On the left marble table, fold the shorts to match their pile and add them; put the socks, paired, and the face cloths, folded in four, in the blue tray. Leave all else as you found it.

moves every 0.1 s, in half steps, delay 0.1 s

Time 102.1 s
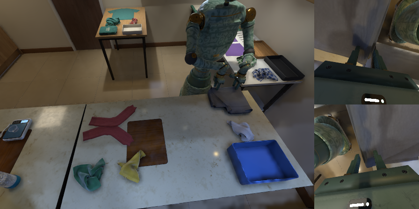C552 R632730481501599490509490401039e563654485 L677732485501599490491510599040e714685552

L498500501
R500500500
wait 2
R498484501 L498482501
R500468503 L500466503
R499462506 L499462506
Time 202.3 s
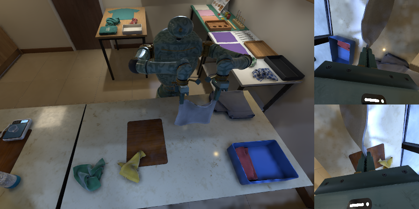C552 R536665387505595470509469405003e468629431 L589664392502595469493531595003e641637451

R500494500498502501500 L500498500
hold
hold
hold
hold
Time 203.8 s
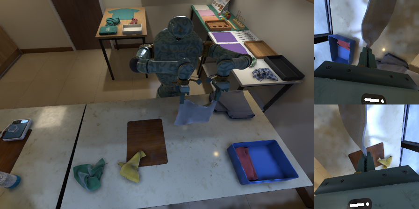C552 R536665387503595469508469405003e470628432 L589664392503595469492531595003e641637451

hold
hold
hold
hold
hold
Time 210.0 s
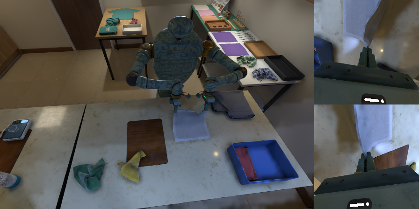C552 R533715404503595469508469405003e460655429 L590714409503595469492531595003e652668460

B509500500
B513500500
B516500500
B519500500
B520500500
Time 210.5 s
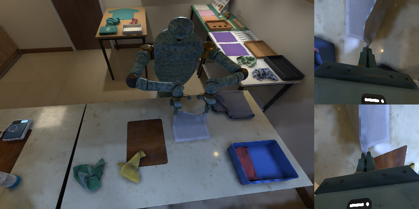C552 R533715398503595469509469405003e461655422 L591714403503595469492531595003e653668453

B521500500
B521500500
B519500500
B517500500
B514500500
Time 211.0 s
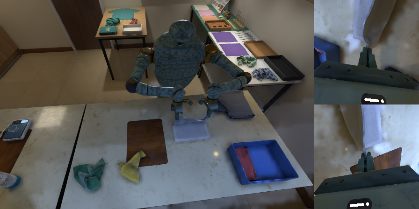C552 R534715387503595469509469405003e462655412 L592715392503595469492531595003e654668443

B510500500
B506500500
hold
hold
hold
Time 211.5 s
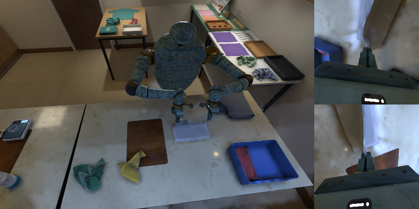C552 R534715384503595469509469405003e462655409 L592714389503595469492531595003e654668440

hold
hold
hold
R501502494503500500500 L500502497503500500500
R500506487506500501500 L503506490506500501500
R502510479510500500500 L505510484511500502500
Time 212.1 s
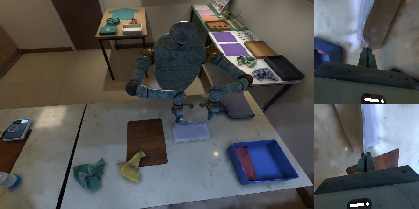C552 R534715382503596471509471405003e463656409 L592715388503596471492529595003e653669439

R502514473513500500500 L506514481514500502500
R503518470516500501500 L506518478516500501500
R502522469517500502500 L508522477517500502500
R502524469517500502500 L508524477518498501500
R501524472517500502500 L505526476518498501500
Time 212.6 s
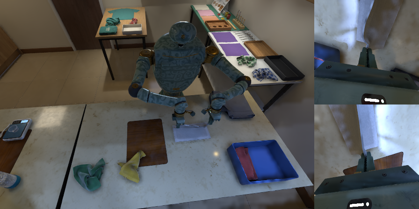C552 R535721374501599486509486401003e468660408 L594721382501599486491514599003e649670436

R502526473517500502500 L503526478516500501500
R501528474514500502500 L503528480514500502500
R502530476514500502500 L504530482514500502500
R502532479514500502500 L503532480516500501500
R502534479514500502500 L501534482516500501500
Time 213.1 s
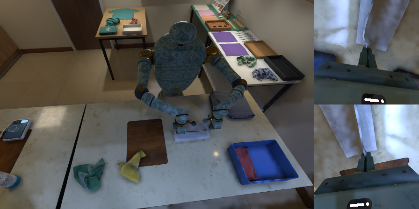C552 R536729367500600501509501400003e478665408 L595729376500600500491500600003e641673431

R501536482513500500500 L502534483514500502500
R501534484513500500500 L502534486514500502500
R500530487511500502500 L500530487511500502500
R500524490508500501500 L500524490508500501500
R501518494506500501500 L501516494507500500500
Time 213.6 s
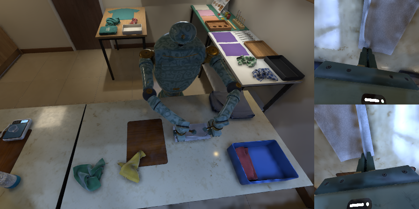C552 R536738363499599513509513401003e489670409 L595738372498599512491488599003e632676427

R500508497 L502508499
L500502500
hold
hold
R497506500 L500506500
R496512498500500500506 L502512499500500500510
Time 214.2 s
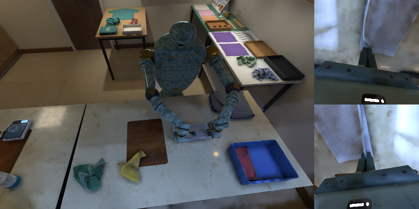C552 R536739362499599514509514401003e492671410 L595739371499599514491486599003e630677427

R498510497 L501508494500500500507
R501502494500500500511 L500502493500500500507
R501498492 L500500493
R500500490498500501510 L501500492500500500518
R502500489 L500500490
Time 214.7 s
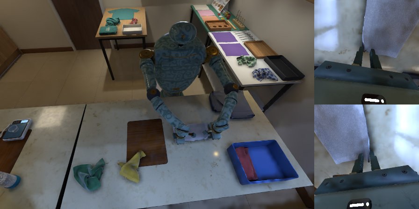C552 R536741361499599514509514401030e496672411 L595741369499599514491486599030e628677426

R501500492 L501500492
R502498496 L501498494
hold
hold
hold
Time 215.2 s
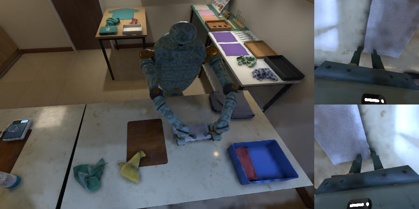C552 R536741359499599514509514401030e499672411 L596741368499599514491486599030e626677425

R499490498 L500490500
R499480498 L500480500
R499468498 L499468498
R500462500 L499460498
R502460499 L500460500500498500500
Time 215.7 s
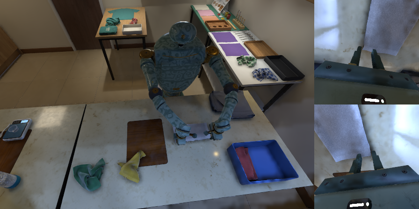C552 R536736359498599513509513401030e497670411 L596736367499599514491486599030e627675425

R500462500 L500466500500494500503
R498468501 L500474500497482500500
R496472501497502500503 L497480500496472498504
R492472503 L494482502496466498500
R489474508497500500500 L492482503497466500503
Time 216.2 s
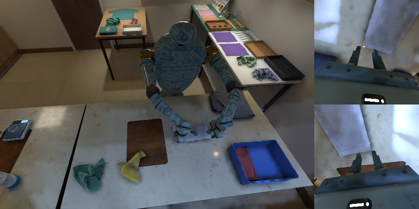C552 R535727359499599512509512401033e492665409 L595728367498599511473489596035e630671425

R486474511 L491484504496466501500
R482474513497500500500 L490486503496466501500
R481476514497500500500e454482495 L487486502497466500500
R478478517497500500503e453482497 L484486505497466500505
R474478519e451484501 L483486508496466498500
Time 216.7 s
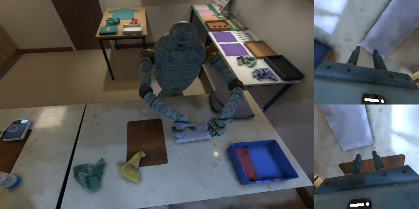C552 R530721362499600509509509401036e480661407 L592725368495600507444492583043e633668425

R471478522497500500500 L483486508496466498500
R468480524 L480490507497466500500
R464480525499500498500 L478490507497468500505
R463480528499500498500 L476490508496468498500
R460482530497500500503 L476490511496466498500
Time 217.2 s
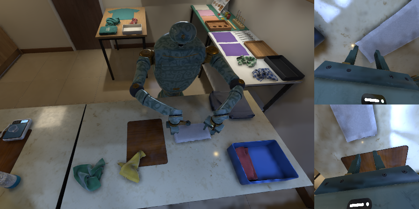C552 R522715368500600506509506401036e465658408 L587722369496600502421495562048e634666425

R457484532 L473490510496466501500
R455484534497500500504 L471490512496466501505
R452484536 L470494513497466500500
R449486538497500500505 L468494514496466498503
R446490541 L466494515496466498500
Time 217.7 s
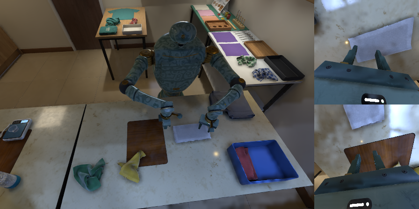C552 R509711378500600503509503400041e449655414 L579720372497600497406498534056e633663424

R444490542 L466494515497466500500
R441492544498500501500 L465496516497466500500
R440492547497500500500 L463496518494466499504
R442494546 L466496518494470499500
R446496541498500501503 L468496517497472500500
